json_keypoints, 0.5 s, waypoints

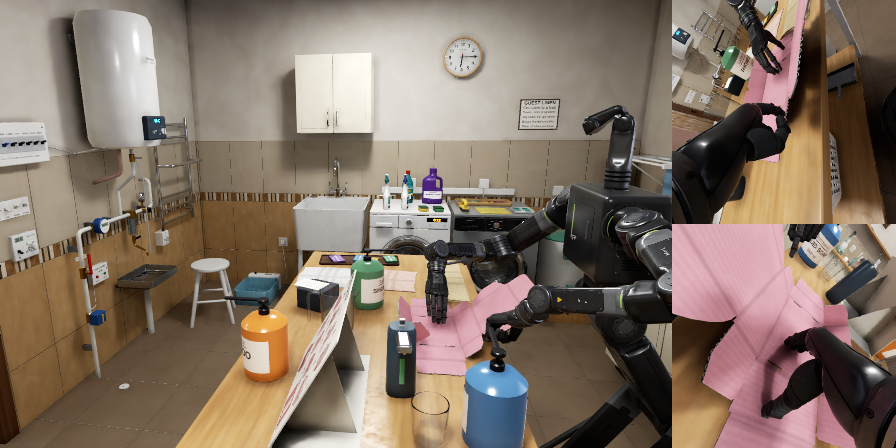R 451 -103 875, 1 3 -100, -2 100 3, 96, tips 15 -13 122, 21 106 124, 3 106 125, -12 107 122, -27 103 103. L 322 232 926, 20 5 -98, -50 86 -6, 0, tips 33 -78 95, 29 -110 122, 5 -40 64, -10 -38 58, -22 -38 54. Base. Camera 589 1383 1537, 15 -96 -23, -99 -15 -1
{"right": {"points": [450.1, -107.1, 994.7, 452.3, -161.0, 872.8, 450.5, -45.1, 876.7], "thumb": [15.3, -12.9, 121.9], "index": [21.1, 105.7, 124.2], "middle": [3.2, 106.0, 125.1], "ring": [-12.1, 106.9, 121.5], "little": [-27.5, 103.4, 102.8]}, "left": {"points": [297.3, 226.1, 1043.3, 316.7, 240.4, 925.3, 326.7, 223.1, 926.6], "thumb": [33.0, -78.1, 94.7], "index": [29.0, -110.0, 121.5], "middle": [5.4, -40.0, 64.2], "ring": [-10.0, -37.5, 58.3], "little": [-22.0, -37.9, 54.4]}, "base": [0.0, 0.0, 0.000]}

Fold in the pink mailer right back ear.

{"right": {"points": [449.0, -106.6, 982.5, 448.7, -159.0, 861.6, 448.0, -50.2, 863.4], "thumb": [18.9, -7.5, 123.5], "index": [21.1, 105.6, 124.3], "middle": [1.9, 98.5, 127.5], "ring": [-12.6, 106.7, 121.6], "little": [-27.8, 105.0, 102.4]}, "left": {"points": [278.6, 225.6, 1017.2, 306.8, 235.8, 900.5, 316.3, 218.4, 903.0], "thumb": [33.0, -77.9, 94.8], "middle": [5.4, -39.7, 64.2], "ring": [-10.1, -37.6, 58.2], "little": [-21.7, -38.0, 54.3]}}
